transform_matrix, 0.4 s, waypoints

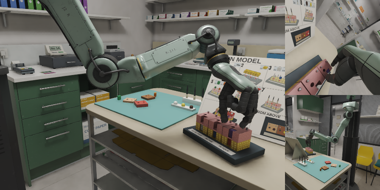R 400 -484 109, -21 -1 -98, -9 -100 3, 21, tips 20 28 149, 20 82 150, 8 53 85, -13 48 78. Base. Camera -218 -681 347, 71 65 -27, 67 -74 1
matrix: 0.974 -0.091 -0.207 0.400 -0.095 -0.995 -0.008 -0.484 -0.205 0.027 -0.978 0.109; gripper: 0.021; thumb: 0.020 0.028 0.149; index: 0.020 0.082 0.150; middle: 0.008 0.053 0.085; ring: -0.013 0.048 0.078
base: 0.000 0.000 0.000

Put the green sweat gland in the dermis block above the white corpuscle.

matrix: 0.921 0.360 -0.152 0.418 0.349 -0.933 -0.092 -0.392 -0.175 0.032 -0.984 0.126; gripper: 0.016; thumb: 0.019 0.032 0.149; index: 0.020 0.081 0.150; middle: 0.008 0.053 0.090; ring: -0.013 0.048 0.080
